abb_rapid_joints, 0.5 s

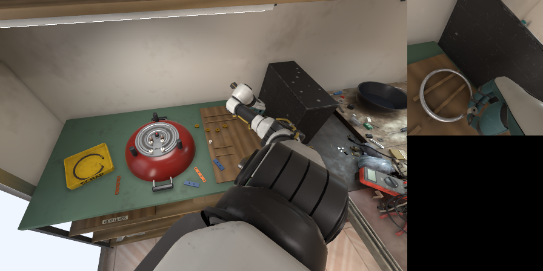R joints 3 53 58 15 -78 99, 252 -753 80, -3 -3 -100, -42 -90 4, 6, tips 15 37 123, 23 59 125, 7 56 124, -10 43 56, -22 42 51. Torso joints 455. Base. Head -51 51. Camera 38 -66 732, 40 -49 -78, -78 -63 0
MoveAbsJ [3.4,53.2,58.1,15.4,-78.3,98.8], vmax, fine, tool0;
g_MoveTo 5.5;
Set_thumb [15.3,37.0,123.3];
Set_index [23.4,58.7,124.7];
Set_middle [6.7,56.3,124.5];
Set_ring [-10.3,43.2,56.1];
Set_little [-22.0,41.5,51.2];
Set_torso [455.0];
Set_base [0.0,0.0,0.0];
Set_head [-51.0,50.9];

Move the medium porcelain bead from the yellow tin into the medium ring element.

MoveAbsJ [3.8,52.4,56.8,14.5,-77.0,98.7], vmax, fine, tool0;
g_MoveTo 0.0;
Set_thumb [15.7,48.5,119.8];
Set_index [22.3,53.4,122.8];
Set_middle [6.3,50.3,121.6];
Set_ring [-10.7,42.7,55.6];
Set_little [-21.5,41.5,51.2];
Set_base [0.0,-0.1,0.0];
